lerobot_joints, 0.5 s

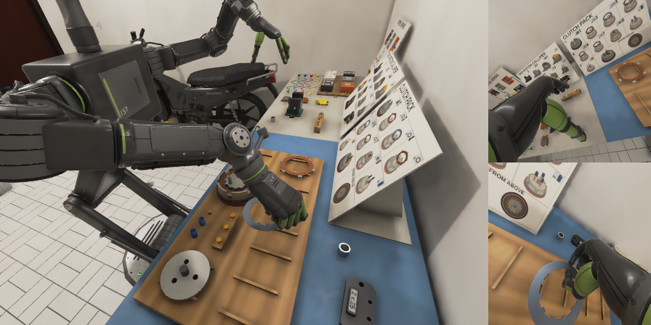R joints 103 39 -120 90 -121 57 -98, 609 -237 88, 3 -1 -100, 96 -28 3, 3, tips 18 33 106, 19 59 107, 7 44 70, -10 41 62, -22 40 56. L joints 91 59 -56 106 74 -97 41, 495 292 317, 0 0 -100, -100 0 0, 96, tips 15 12 123, 21 -106 124, 4 -106 125, -13 -107 122, -28 -104 102. Torso joints 376. Base. Camera 624 -566 505, -23 77 -60, 97 24 -7
{"right_j1.pos": 103.2, "right_j2.pos": 39.2, "right_j3.pos": -119.7, "right_j4.pos": 90.1, "right_j5.pos": -120.7, "right_j6.pos": 56.5, "right_j7.pos": -97.9, "right_grip.pos": 3, "right_thumb_x.pos": 17.6, "right_thumb_y.pos": 33.3, "right_thumb_z.pos": 106.2, "right_index_x.pos": 18.7, "right_index_y.pos": 58.9, "right_index_z.pos": 107.4, "right_middle_x.pos": 6.8, "right_middle_y.pos": 43.6, "right_middle_z.pos": 70.2, "right_ring_x.pos": -9.5, "right_ring_y.pos": 40.9, "right_ring_z.pos": 61.9, "right_little_x.pos": -21.6, "right_little_y.pos": 39.5, "right_little_z.pos": 55.9, "left_j1.pos": 91.4, "left_j2.pos": 58.6, "left_j3.pos": -56.1, "left_j4.pos": 105.5, "left_j5.pos": 73.5, "left_j6.pos": -96.9, "left_j7.pos": 40.5, "left_grip.pos": 100, "left_thumb_x.pos": 15.1, "left_thumb_y.pos": 12.0, "left_thumb_z.pos": 123.1, "left_index_x.pos": 21.1, "left_index_y.pos": -105.6, "left_index_z.pos": 124.2, "left_middle_x.pos": 4.0, "left_middle_y.pos": -106.2, "left_middle_z.pos": 125.3, "left_ring_x.pos": -12.5, "left_ring_y.pos": -106.9, "left_ring_z.pos": 121.5, "left_little_x.pos": -28.1, "left_little_y.pos": -104.4, "left_little_z.pos": 102.2, "t1.pos": 376.0, "forward.pos": 0.0, "left.pos": 0.0, "turn_left.pos": 0.0}

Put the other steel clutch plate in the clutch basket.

{"right_j1.pos": 107.9, "right_j2.pos": 33.2, "right_j3.pos": -118.9, "right_j4.pos": 100.9, "right_j5.pos": -119.0, "right_j6.pos": 78.3, "right_j7.pos": -70.7, "right_grip.pos": 0, "right_thumb_x.pos": 18.4, "right_thumb_y.pos": 35.7, "right_thumb_z.pos": 104.2, "right_index_x.pos": 19.2, "right_index_y.pos": 55.5, "right_index_z.pos": 105.7, "right_middle_x.pos": 6.8, "right_middle_y.pos": 43.6, "right_middle_z.pos": 70.4, "right_ring_x.pos": -9.6, "right_ring_y.pos": 41.1, "right_ring_z.pos": 61.2, "right_little_x.pos": -21.3, "right_little_y.pos": 39.5, "right_little_z.pos": 55.9, "left_j1.pos": 91.4, "left_j2.pos": 58.6, "left_j3.pos": -56.1, "left_j4.pos": 105.4, "left_j5.pos": 73.5, "left_j6.pos": -96.9, "left_j7.pos": 40.5, "left_grip.pos": 100, "left_thumb_x.pos": 15.1, "left_thumb_y.pos": 12.0, "left_thumb_z.pos": 123.1, "left_index_x.pos": 21.1, "left_index_y.pos": -105.6, "left_index_z.pos": 124.2, "left_middle_x.pos": 4.0, "left_middle_y.pos": -106.2, "left_middle_z.pos": 125.3, "left_ring_x.pos": -12.5, "left_ring_y.pos": -106.9, "left_ring_z.pos": 121.5, "left_little_x.pos": -28.1, "left_little_y.pos": -104.4, "left_little_z.pos": 102.2, "t1.pos": 375.6, "forward.pos": 0.0, "left.pos": 0.0, "turn_left.pos": 0.0}
